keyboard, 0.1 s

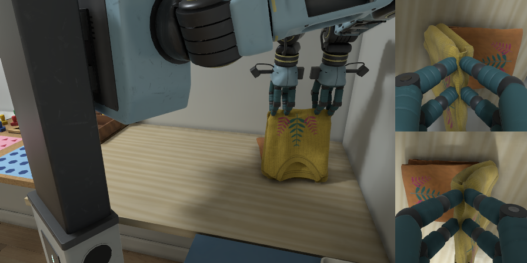R 352 256 780, 1 99 16, -5 16 -99, 0, tips 19 -5 129, 19 9 133, -19 7 131, -19 -9 131. L 230 256 788, 1 99 16, 5 -16 99, 0, tips 20 6 131, 19 -10 132, -19 -10 131, -19 6 131. Base. Camera 465, -1 38 93, 100 2 0

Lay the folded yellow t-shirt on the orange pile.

R> d1 f5 w9 i1 L> d1 f5 w9
